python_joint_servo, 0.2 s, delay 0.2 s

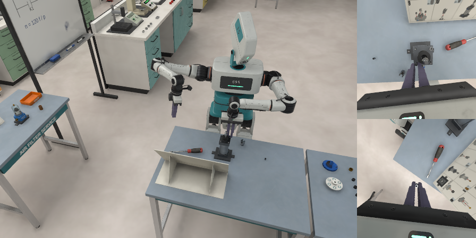R joints 142 71 -124 118 -77 100 -72, 375 -373 260, 6 -12 -99, 92 40 0, 9. L joints 95 13 -89 99 -86 91 86, 399 -3 163, 0 0 -100, 1 -100 0, 11. Torso joints 365. Base. Camera 1636 -54 1348, -74 -17 -65, -20 98 -3
right.servo_j([2.470, 1.243, -2.158, 2.053, -1.342, 1.739, -1.250])
right.gripper.move(0.009)
left.servo_j([1.650, 0.235, -1.555, 1.729, -1.493, 1.593, 1.508])
left.gripper.move(0.011)
torso.move(0.365)
base.move(0.000, 0.000, 0.000)

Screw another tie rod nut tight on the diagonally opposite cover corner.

right.gripper.move(0.000)
left.servo_j([1.633, 0.249, -1.538, 1.732, -1.506, 1.615, 0.768])
left.gripper.move(0.000)
